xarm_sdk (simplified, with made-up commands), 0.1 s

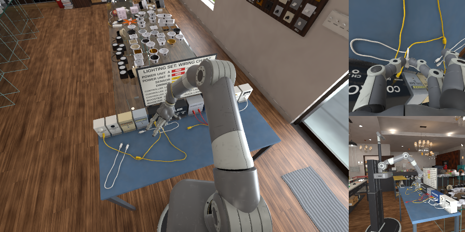R 560 295 93, -27 27 -92, -72 58 39, 5, tips 0 -14 175, 30 95 176, 0 14 177, -30 98 175. Base. Head 5 54. Camera 13 164 969, 58 5 -81, 9 -100 0
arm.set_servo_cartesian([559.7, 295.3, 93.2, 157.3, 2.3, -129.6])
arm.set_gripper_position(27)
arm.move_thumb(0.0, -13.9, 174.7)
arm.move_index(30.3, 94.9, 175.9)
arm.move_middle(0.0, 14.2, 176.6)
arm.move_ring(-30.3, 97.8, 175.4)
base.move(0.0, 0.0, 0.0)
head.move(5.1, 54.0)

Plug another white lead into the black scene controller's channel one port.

arm.set_servo_cartesian([570.6, 268.5, 85.5, 151.9, 2.7, -143.3])
arm.set_gripper_position(0)
arm.move_thumb(0.0, 6.5, 163.8)
arm.move_index(30.3, 94.9, 175.8)
arm.move_middle(0.0, -17.1, 159.5)
arm.move_ring(-30.3, 97.5, 175.6)
